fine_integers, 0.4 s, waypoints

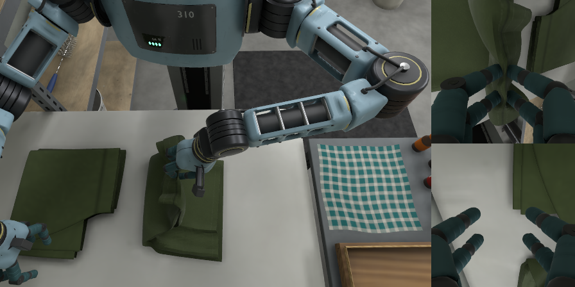R 618 -253 151, 19 1 -98, -98 -2 -19, 50, tips 18 -33 131, 19 33 131, -19 33 131, -19 -33 131. L 394 36 166, 4 -49 -87, 8 -87 49, 0, tips 18 10 129, 19 -6 130, -19 -8 129, -19 10 131. Base. Camera 598 148 790, -41 -5 -91, -10 99 0
61818,-25278,15121,-21394,21046,-1939,5033,1837,-3332,13108,1857,3321,13083,-1857,3283,13121,-1857,-3315,13083,39392,3600,16643,26229,1139,223,32,1818,1005,12901,1857,-647,12958,-1857,-827,12924,-1857,975,13062,0,0,0

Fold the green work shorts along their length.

61821,-25283,15119,-21398,21050,-1953,5022,1837,-3349,13110,1857,3238,13044,-1857,3288,13113,-1857,-3366,13121,39139,6003,14178,25088,1073,279,0,1824,-1411,11490,1857,2987,10072,-1857,2837,10087,-1857,-2865,10039,14,-2,-1
